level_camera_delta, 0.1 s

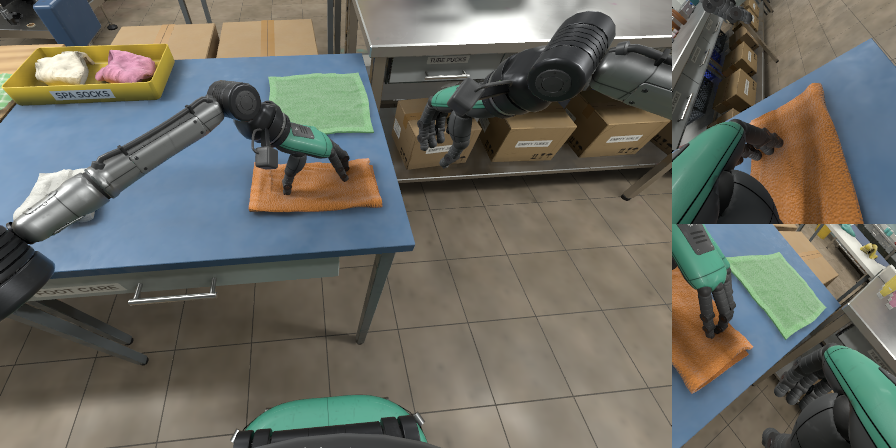R 171 344 387, 0 100 -1, -42 1 91, 32, tips 15 23 124, 21 70 126, 4 70 125, -12 71 122, -27 72 109. L -34 447 409, 2 100 1, -94 2 -35, 96, tips 15 11 122, 21 -106 124, 4 -107 126, -13 -107 121, -28 -103 103. Base. Head -5 47. Camera 1266, 1 82 57, 100 -1 0

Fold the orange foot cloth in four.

R500500500500500500501t500500500i500500500m500500500r500500500l500500500 L500502500500500500500t501496501i501500500m500500499r500500500l500499499 B500500500
